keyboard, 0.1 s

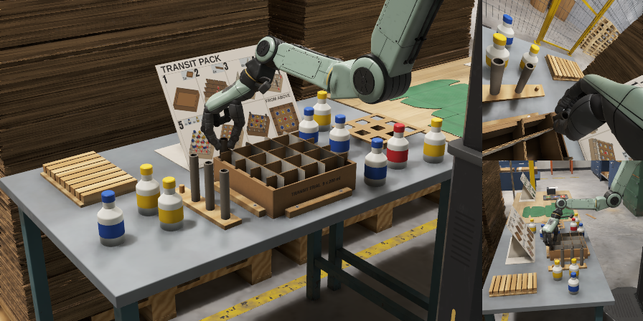R -57 665 1671, -1 100 0, -99 -1 13, 13, tips 19 39 148, 30 69 150, 8 72 150, -13 52 68. Base. Camera 780, -1 39 92, 100 2 0

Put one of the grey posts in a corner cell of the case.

> z2
